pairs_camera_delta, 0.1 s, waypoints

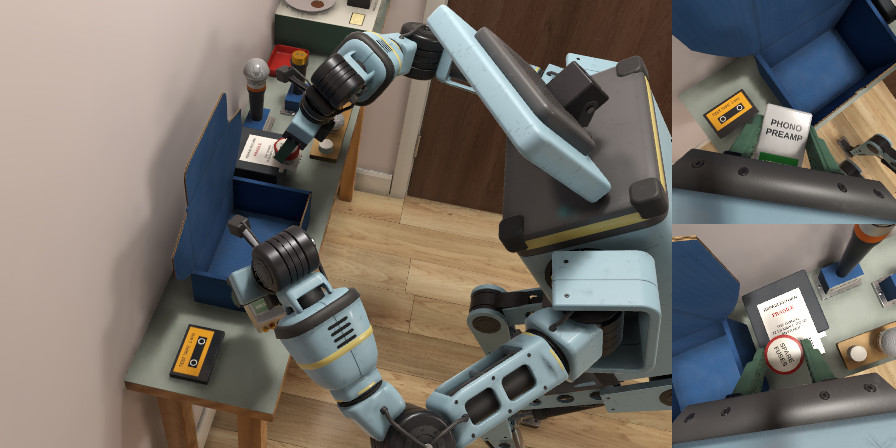R -94 -149 1411, -46 46 76, 36 -69 63, 49. L -128 107 1179, -29 29 91, 86 -34 38, 56. Base. Camera 1093, 7 -65 -76

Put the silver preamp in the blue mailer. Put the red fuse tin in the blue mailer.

R: position x=-10 y=+37 z=-33 rotation rx=+0.1 ry=+0.5 rz=+1.4 grip=-3 | L: position x=+0 y=-23 z=+20 rotation rx=+1.0 ry=-8.5 rz=-9.8 grip=-4 | base forward=+0 left=+0 turn_left=+0.0
